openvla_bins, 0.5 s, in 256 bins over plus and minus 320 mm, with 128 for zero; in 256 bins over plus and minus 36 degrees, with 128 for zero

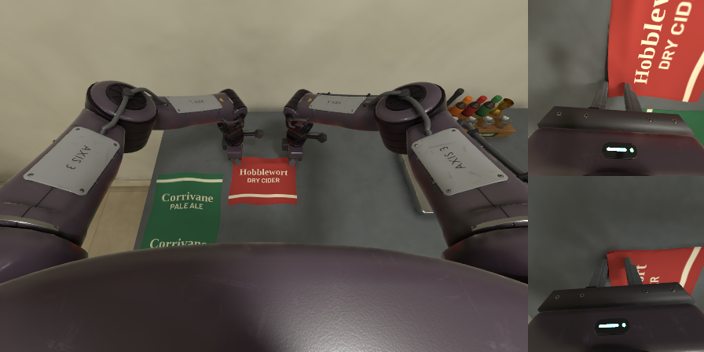R 108 -67 833, -1 47 88, 0 88 -47, 31. L -101 -69 833, 1 47 88, -1 88 -47, 29. Base. Head 0 62. Camera 732, 0 -46 -89

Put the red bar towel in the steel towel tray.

128 127 126 127 130 129 89 128 127 126 127 126 127 89 128 128 128 128 128
